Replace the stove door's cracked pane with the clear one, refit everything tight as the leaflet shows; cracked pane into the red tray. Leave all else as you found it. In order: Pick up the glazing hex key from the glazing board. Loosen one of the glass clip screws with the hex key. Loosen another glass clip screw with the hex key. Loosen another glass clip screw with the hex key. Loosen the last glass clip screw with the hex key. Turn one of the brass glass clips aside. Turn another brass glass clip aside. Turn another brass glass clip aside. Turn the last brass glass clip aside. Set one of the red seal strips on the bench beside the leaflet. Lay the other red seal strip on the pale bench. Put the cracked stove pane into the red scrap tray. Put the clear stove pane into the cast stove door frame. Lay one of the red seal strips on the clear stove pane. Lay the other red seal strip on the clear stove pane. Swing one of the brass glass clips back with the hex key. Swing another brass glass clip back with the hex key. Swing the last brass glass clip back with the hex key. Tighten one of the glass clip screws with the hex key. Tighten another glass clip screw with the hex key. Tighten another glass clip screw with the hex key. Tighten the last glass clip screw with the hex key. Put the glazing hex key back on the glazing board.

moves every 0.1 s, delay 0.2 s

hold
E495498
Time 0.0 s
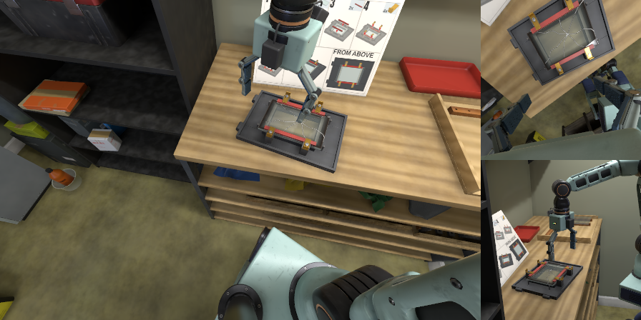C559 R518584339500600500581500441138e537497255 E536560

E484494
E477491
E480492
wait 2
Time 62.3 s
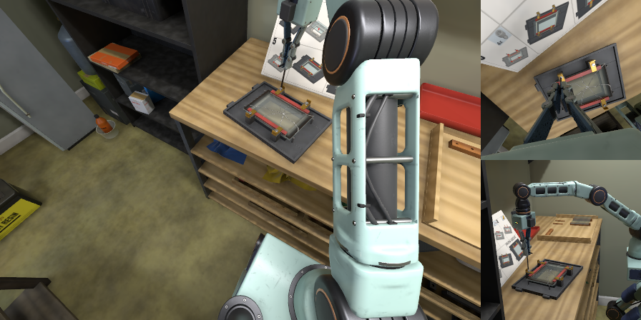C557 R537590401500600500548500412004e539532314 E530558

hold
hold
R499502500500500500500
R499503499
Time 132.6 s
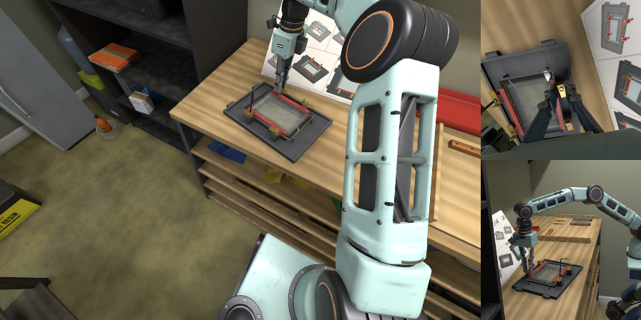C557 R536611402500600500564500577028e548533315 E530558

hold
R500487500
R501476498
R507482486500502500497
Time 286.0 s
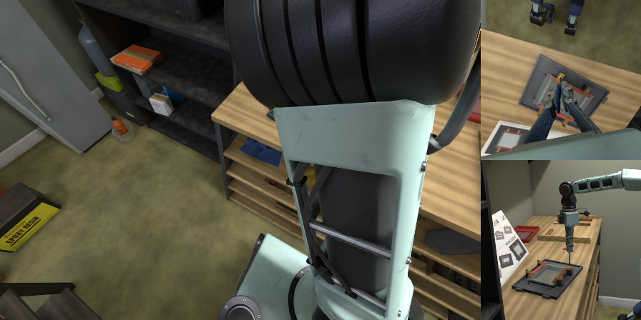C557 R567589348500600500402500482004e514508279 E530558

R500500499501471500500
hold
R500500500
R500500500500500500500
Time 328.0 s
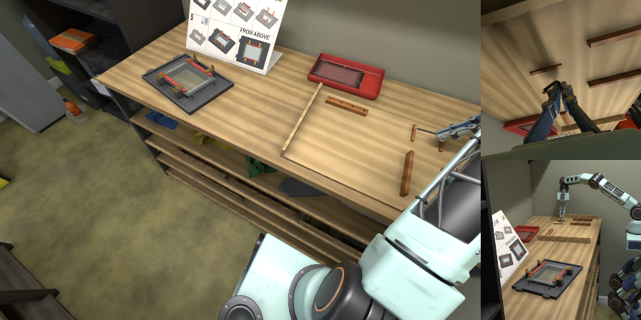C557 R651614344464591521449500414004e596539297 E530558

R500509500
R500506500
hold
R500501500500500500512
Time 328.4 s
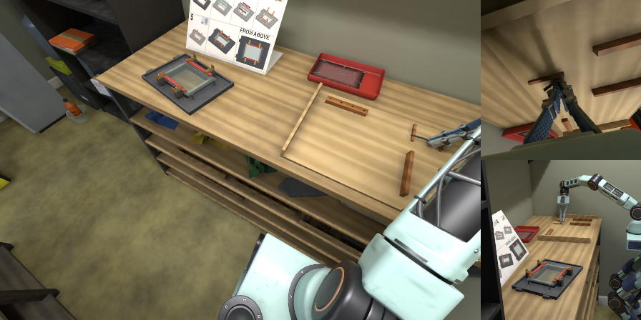C557 R652619343464591522449500414004e596540298 E530558

hold
R500501500
hold
hold
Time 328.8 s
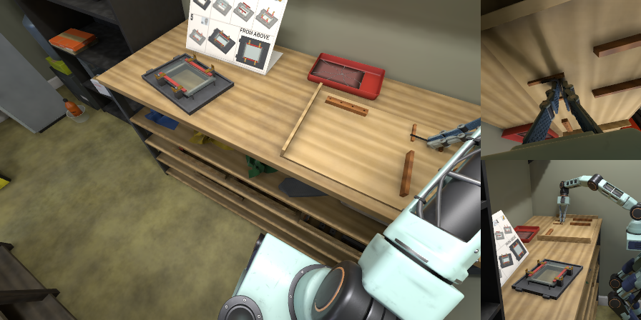C557 R652619343463590522449500414018e596541298 E530558

hold
R500486500
R499472498500500500540
R493463489500500500540e489481494
R488462479500500500540e482473492
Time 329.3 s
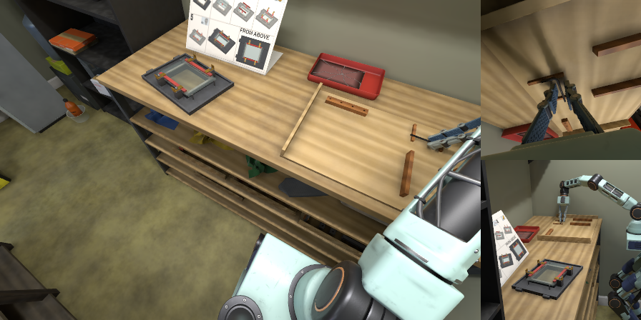C557 R651616343464591522449500414018e595538296 E530558

R484461474500500500540
R485462473500500500540
R485462474
R486465475
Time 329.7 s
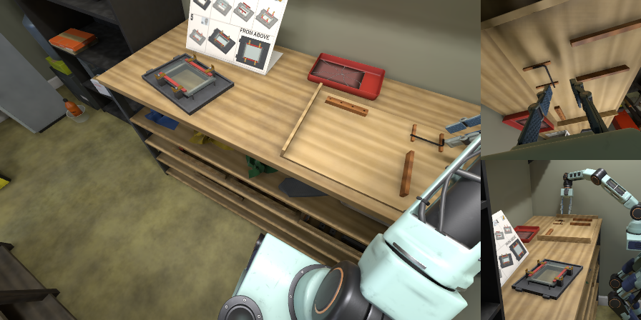C557 R646599334464591522448501414060e587525291 E530558

R491478485
R496492495
hold
hold
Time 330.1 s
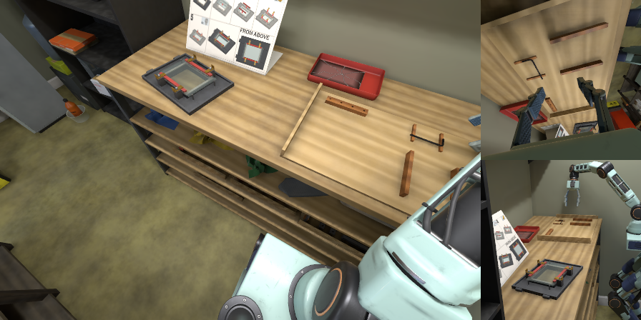C557 R642587326465591522448501414079e582519287 E530558

hold
hold
hold
hold
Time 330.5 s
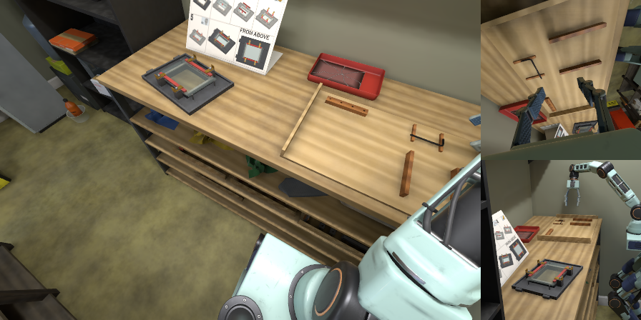C557 R641587326464591522448500414079e582519287 E530558

hold
hold
hold
hold
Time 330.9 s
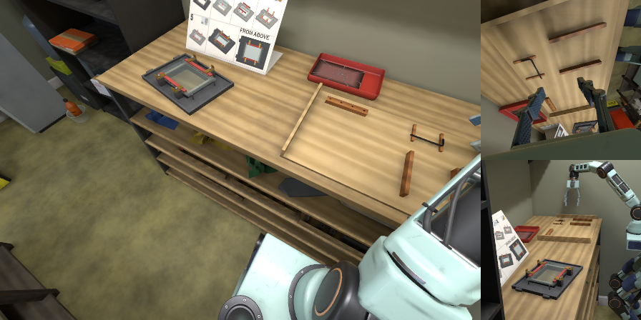C557 R641587326464591522448500414079e582519287 E530558

hold
hold
hold
hold
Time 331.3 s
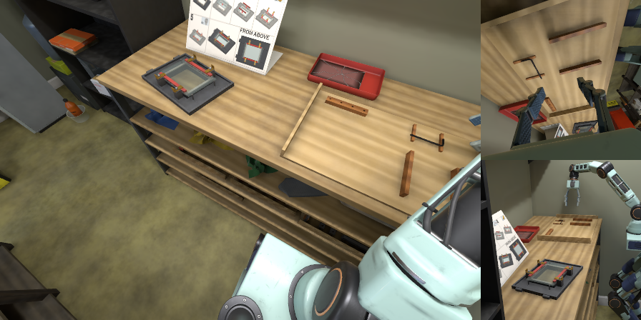C557 R641587326464591522449500414079e582519287 E530558

done
